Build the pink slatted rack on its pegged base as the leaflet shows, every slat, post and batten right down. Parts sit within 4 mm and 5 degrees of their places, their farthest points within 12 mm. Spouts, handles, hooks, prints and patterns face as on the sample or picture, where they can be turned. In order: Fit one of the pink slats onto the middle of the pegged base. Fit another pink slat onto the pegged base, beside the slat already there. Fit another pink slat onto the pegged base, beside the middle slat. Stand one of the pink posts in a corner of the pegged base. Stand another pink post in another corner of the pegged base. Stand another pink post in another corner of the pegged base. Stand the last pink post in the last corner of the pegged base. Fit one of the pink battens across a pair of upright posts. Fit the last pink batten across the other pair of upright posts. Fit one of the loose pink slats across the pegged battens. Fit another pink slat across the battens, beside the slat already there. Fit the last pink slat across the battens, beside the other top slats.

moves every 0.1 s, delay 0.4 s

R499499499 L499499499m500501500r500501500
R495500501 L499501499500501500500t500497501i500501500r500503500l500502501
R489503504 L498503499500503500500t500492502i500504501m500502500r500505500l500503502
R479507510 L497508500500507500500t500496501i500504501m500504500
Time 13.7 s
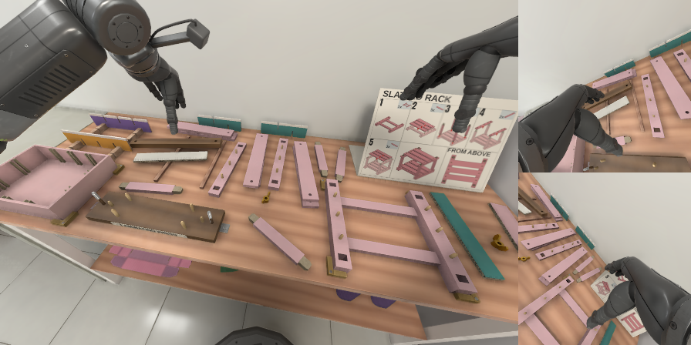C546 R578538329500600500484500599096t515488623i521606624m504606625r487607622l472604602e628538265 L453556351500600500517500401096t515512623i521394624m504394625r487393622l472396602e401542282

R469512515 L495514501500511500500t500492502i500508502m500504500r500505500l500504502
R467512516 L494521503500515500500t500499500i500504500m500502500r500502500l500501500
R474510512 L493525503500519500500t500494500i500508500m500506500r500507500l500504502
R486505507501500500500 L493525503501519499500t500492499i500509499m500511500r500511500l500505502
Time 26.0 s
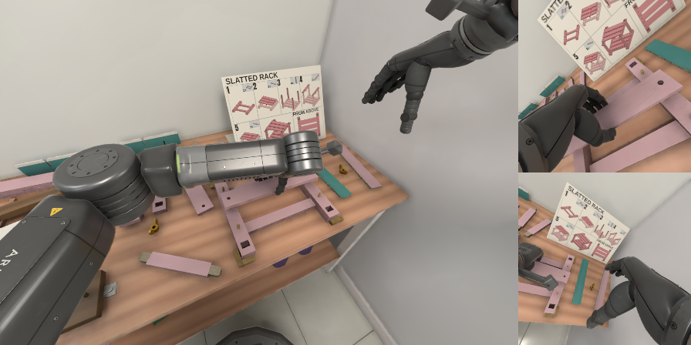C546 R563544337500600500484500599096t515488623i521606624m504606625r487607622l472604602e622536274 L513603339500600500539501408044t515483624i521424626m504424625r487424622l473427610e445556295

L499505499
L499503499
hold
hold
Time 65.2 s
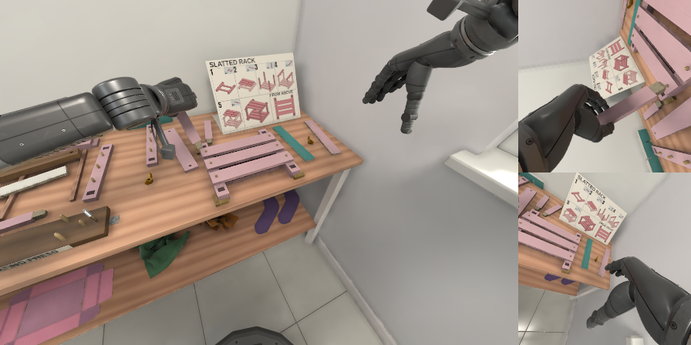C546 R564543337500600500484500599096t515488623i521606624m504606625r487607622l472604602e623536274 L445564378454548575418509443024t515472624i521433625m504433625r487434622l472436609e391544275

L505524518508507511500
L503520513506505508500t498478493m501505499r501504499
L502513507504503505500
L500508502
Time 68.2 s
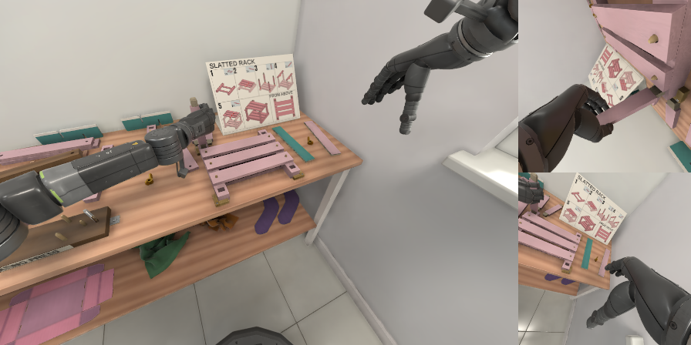C545 R564544337500600500484500599096t515488623i521606624m504606625r487607622l472604602e623536275 L450583393460516590408498460023t512472624i520434626m503433625r488434622l472436609e398565281

L497528500
L497524500
hold
hold
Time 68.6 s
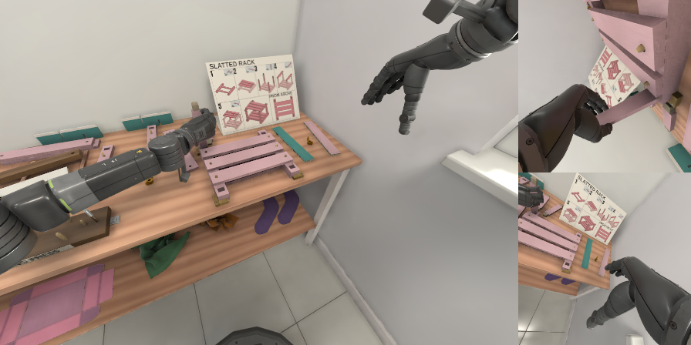C545 R563544338500600500484500599096t515488623i521606624m504606625r487607622l472604602e622536275 L450588393461515591408499460023t511472624i519434626m503433625r486433622l471436609e398570280

hold
hold
hold
hold
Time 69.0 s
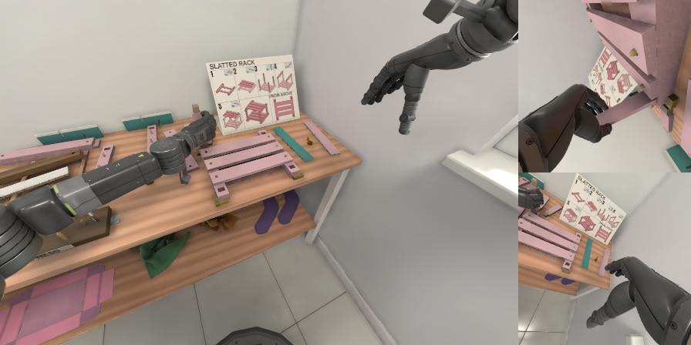C545 R563544338500600501484499599096t515488623i521606624m504606625r487607622l472604602e622536276 L450588393461514591408500460023t510472624i519434626m502433626r486433622l471436609e398571281

L496522501
L495522501
L495522501
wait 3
L497513500
L498505500t506473490i501515495m501508497r501505498
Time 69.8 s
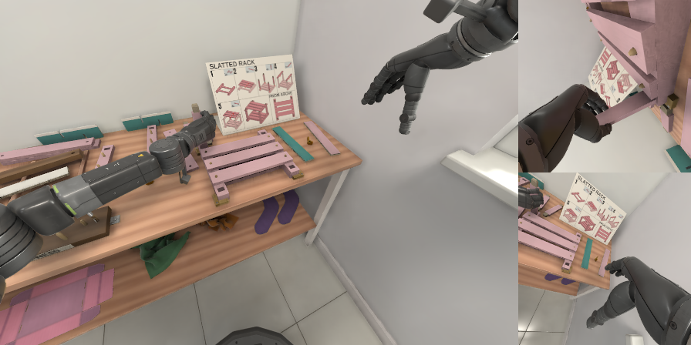C545 R563544338500600501484499599096t515488623i521606624m504606625r487607622l472604602e622536276 L450588394461514591408500460023t510471624i519434626m502433626r486432622l472436609e398571281

L498502500t502491498i501505499m501503499r500502500
L498500499t499500500i500499500m500499500r500499500l499499500
Lt499501500m500499500r500498500l499498500e500492502
L499500498t499501500i499498500m500498500r500498500l499497500
L499499499t499502500i500498500m500498500r500497500l499496500
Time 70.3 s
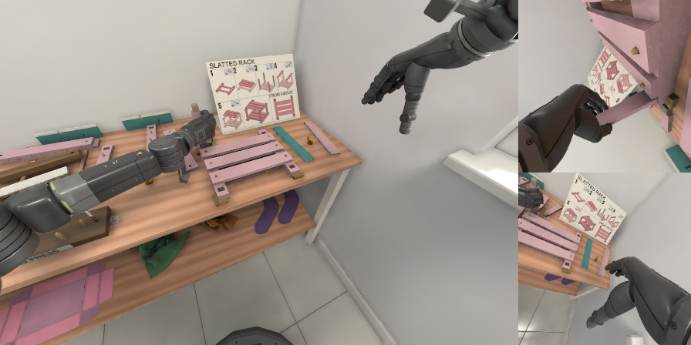C545 R564544337500600500484500599096t515488623i521606624m504606625r487607622l472604602e623536275 L450587393461516591408499460024t511472624i519433626m503433626r487433622l473437609e398569280

L500498498t500506500i500495500m500495500r500495500l500492500
L501497496t503510500i501492500m501491500r501492499l500488500
L502496492t504508500i502494500m501494500
L502496486500499499500t504504500l500494500
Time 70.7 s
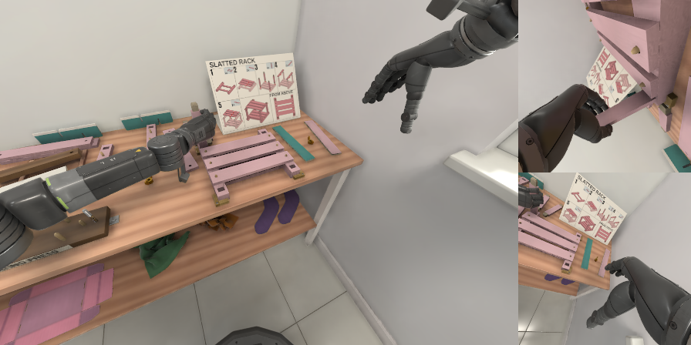C545 R564543337500600500484500599096t515488623i521606624m504606625r487607622l472604602e623536274 L450587392460517590408498460030t510475624i518430626m502430626r486429622l472433609e398567280

L499495480499498497500t502497500i501503499m501503499r500502500l500501500
L492497477497495494500
L482498476496492491500r500503500
L472501476495490488500m500501500
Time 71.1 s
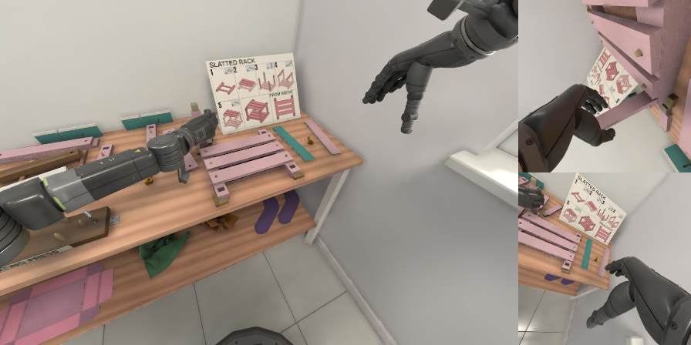C545 R564543337500600500484500599096t515488623i521606624m504606625r487607622l472604602e623536274 L451586389460518590409499459045t514483624i520423626m503423626r487422622l472422609e397566279

L465502476494488485500
L462503476494487484500
L462503477494487484500e480501478
L461503477494487484500i501500500e481498478
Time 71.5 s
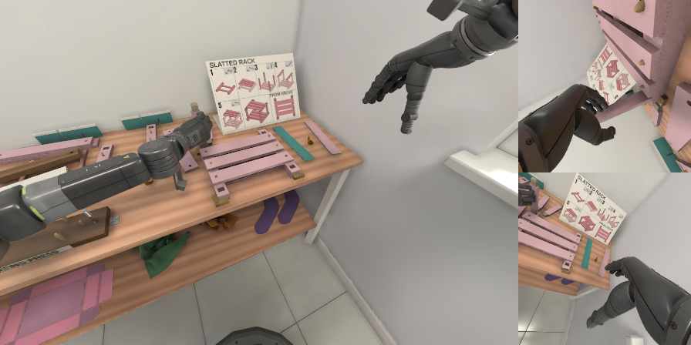C545 R564544337500600500484500599096t515488623i521606624m504606625r487607622l472604602e623536274 L443586379453528584414508450039t515480624i520426625m504426625r487425622l472424609e390567273

L461502478494487484500
L461502477494486485500
L461503477493486485500
L460503477493486484500
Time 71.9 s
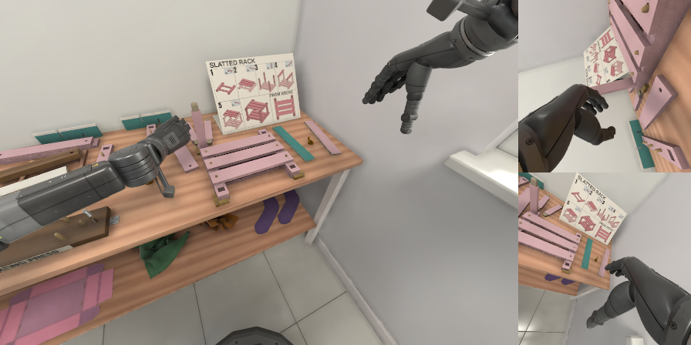C545 R564544337500600500484500599096t515488623i521606624m504606625r487607622l472604602e623536274 L430588371448544573426519436039t515480624i521426625m504426625r487426622l472424609e382568264

L460503478494487484500
L459502478494487485500e485492474
L458502478494487485500e486490474
L458502478494486484500
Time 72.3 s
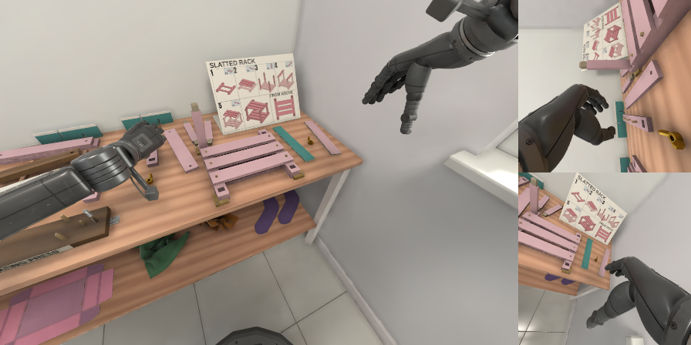C545 R564544337500600500484500599096t515488623i521606624m504606625r487607622l472604602e623536274 L414590362447561559444527422039t515480624i521426625m504426625r487426622l472424609e375567255

L459503478494486484500
L458502478493486485500
L457502477493487485500
L458502477494487485500
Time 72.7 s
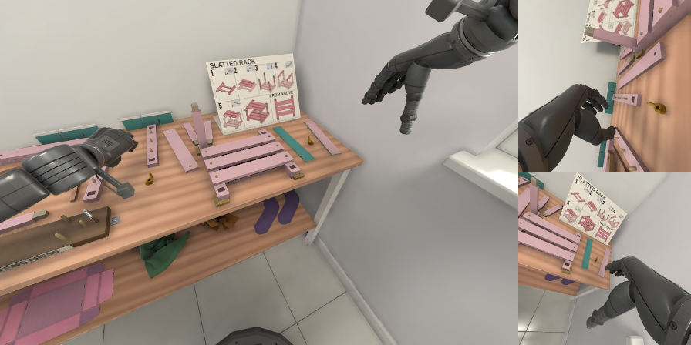C545 R564544337500600500484500599096t515488623i521606624m504606625r487607622l472604602e623536274 L398592353453576544465530411039t515480624i521426625m504426625r487426622l472424609e369564244

L457503477494486484500
L457503477494486484500
L455503475494487485500
L453504473494487485500
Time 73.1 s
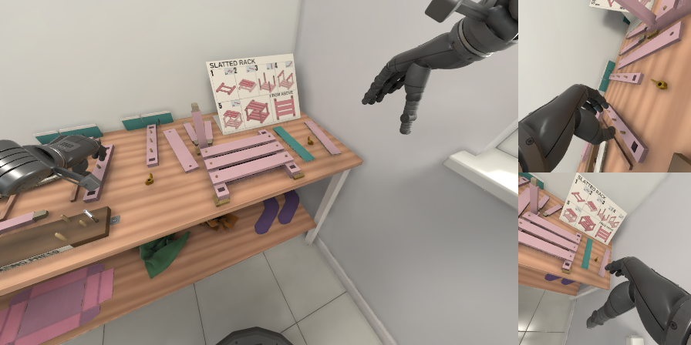C545 R564544337500600500484500599096t515488623i521606624m504606625r487607622l472604602e623536274 L382594344464589529489527404039t515480624i521426625m504426625r487426622l472424609e366561234

L451505470494487485500
L449506469494487484500
L447506467494487484500
L447506467494486484500
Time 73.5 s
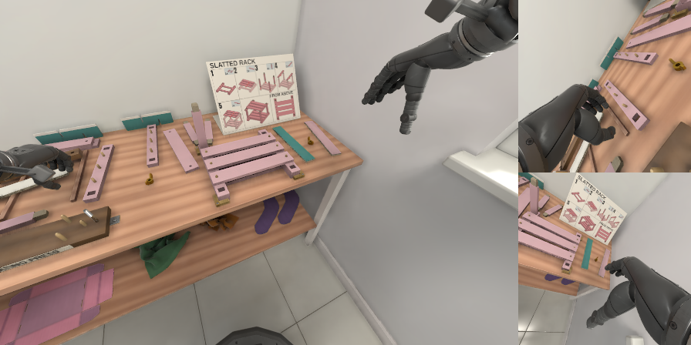C545 R564544337500600500484500599096t515488623i521606624m504606625r487607622l472604602e623536274 L363596332482597514514517403039t515480624i521426625m504426625r487426622l472424609e364559225

L448507467494487485500
L450508468494487486500
L455509471494489487500
L464512477495491489500
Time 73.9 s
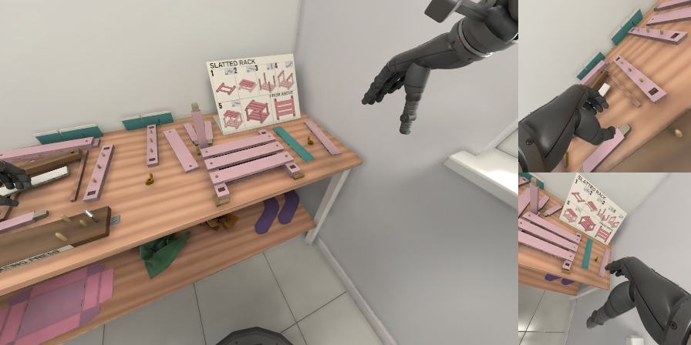C545 R564544337500600500484500599096t515488623i521606624m504606625r487607622l472604602e623536274 L342599320502600504535503406039t515480624i521426625m504426625r487426622l472424609e363557218

L475513483497494492500e500500506
L488511491499496497500
L495508496
hold
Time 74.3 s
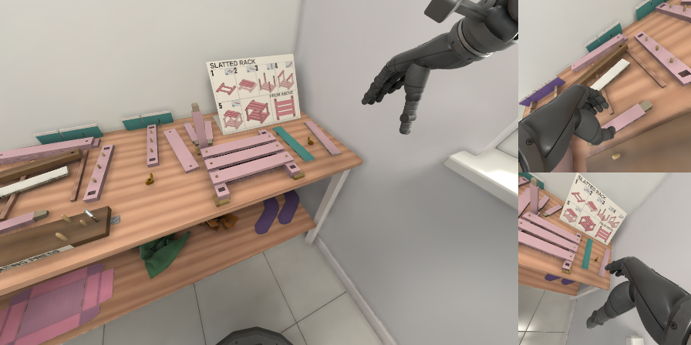C545 R564544337500600500484500599096t515488623i521606624m504606625r487607622l472604602e624536275 L327603310518598499546491412039t515480624i521426625m504426625r487426622l472424609e363558219

L501501499500500500500
hold
hold
hold
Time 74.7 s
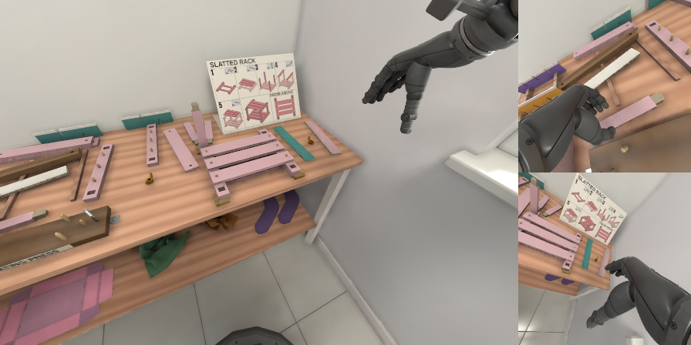C545 R564543337500600500484500599096t515488623i521606624m504606625r487607622l472604602e623536274 L324607307521598499549488413039t515480624i521426625m504426625r487426622l472424609e363557219

hold
hold
L502498500
hold
hold
L501498499
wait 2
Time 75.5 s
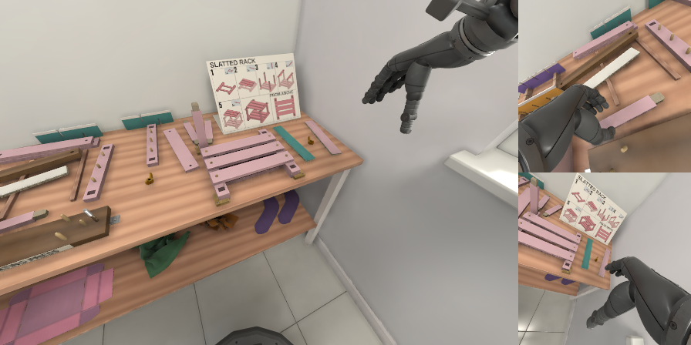C545 R564543337500600500484500599096t515488623i521606624m504606625r487607622l472604602e623536274 L324607308521598499549488413039t515480624i521426625m504426625r487426622l472424609e363557219

L501502499
L500506499499500500500
L500512499
L500515499
L501516499500500501500
L501513499t500498500i500502500m500502500r500503500l500502500
L501509499t501496499i500501500m500501500
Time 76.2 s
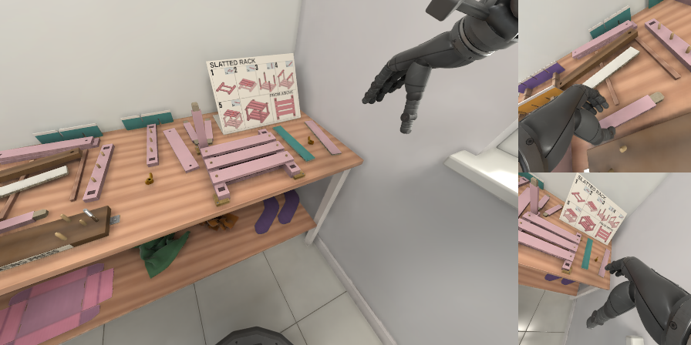C545 R564543337500600500484500599096t515488623i521606624m504606625r487607622l472604602e623536274 L324609307522598498549488414039t515480624i521426625m504426625r487426622l472424609e363558219

L501505499t501490498i499504499m500502499
Lt500499500i500499500m500500501
Lt500495500i500502500m500501500
Lt500493499i500504500m500503500
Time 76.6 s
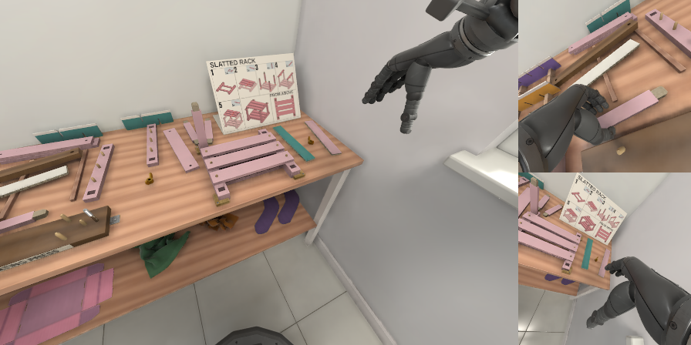C545 R564543337500600500484500599096t515488623i521606624m504606625r487607622l472604602e623536274 L324615307521598498549488414037t515479624i521427625m504427625r487427622l472425609e364559219

Lt501485496i500509498m500505499r500505500l500505500
Lt502483495i500510498m500506499
Lt502483495r500503499
Lt501482495i499511498m500506499r501504499l500503500
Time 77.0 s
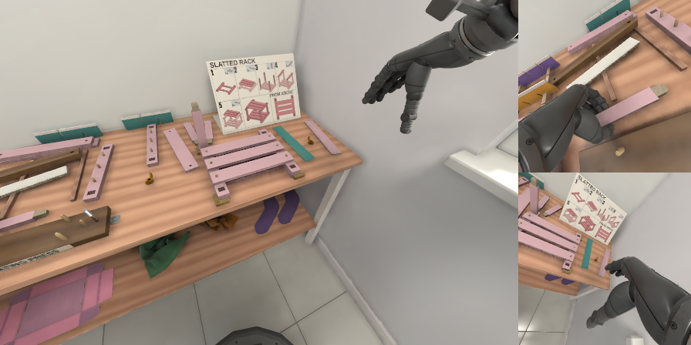C545 R564543337500600500484500599096t515488623i521606624m504606625r487607622l472604602e623536274 L324616307521598498549488414028t515472624i521430625m504429625r487428622l472426609e363559219

hold
Li499512497r500503499l500502500
hold
L501499499
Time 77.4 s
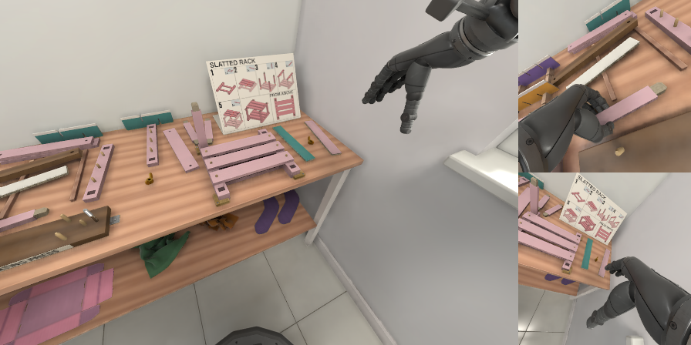C545 R564543337500600500484500599096t515488623i521606624m504606625r487607622l472604602e623536274 L324616307521598498549488413025t516471624i521431625m504430625r488431621l472432609e363559219

L501497499
L502492500
L506484502500501501500t500485495i500509498r501501500
L512477504501502503500t499488497i500507499m500504499
L522471508501504506500
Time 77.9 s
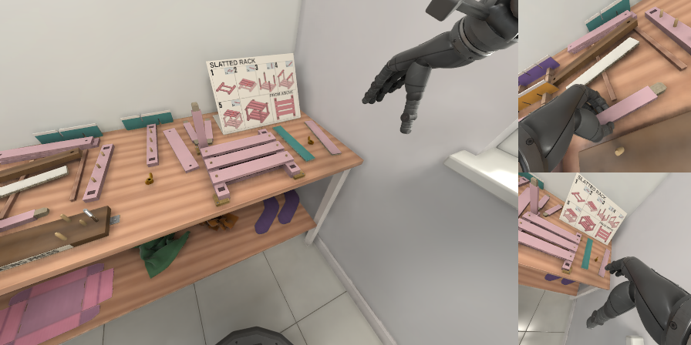C545 R564543337500600500484500599096t515488623i521606624m504606625r487607622l472604602e623536274 L324616307521598498549488414025t516471624i520431625m504431625r487431621l472433609e364559219

L532467512502506509500i500508498
L542465517502508512500t500486496
L548464519502509513500t500484495i500509498
L550465520502510514500t501482494i500510497m501505498r500502500
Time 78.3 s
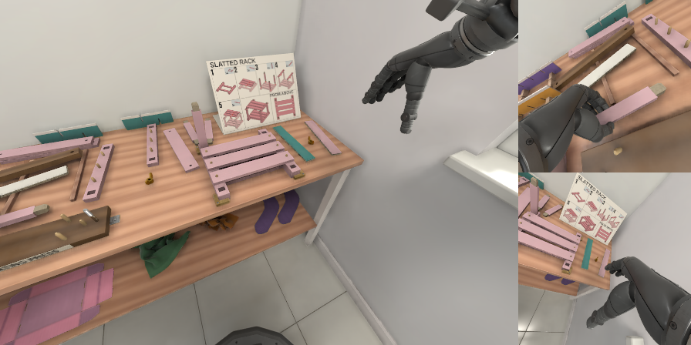C545 R564543337500600500484500599096t515488623i521606624m504606625r487607622l472604602e624536274 L328609309517599498547490412025t515471624i521431625m504431625r488431621l472433609e363557217

L551465521503510514500t501481493m501506498
L550466520503510514500t501480493i500512497m500507498r500503499l500502500
L550466520503509514500e501495519
L550466520502509514500e502495524
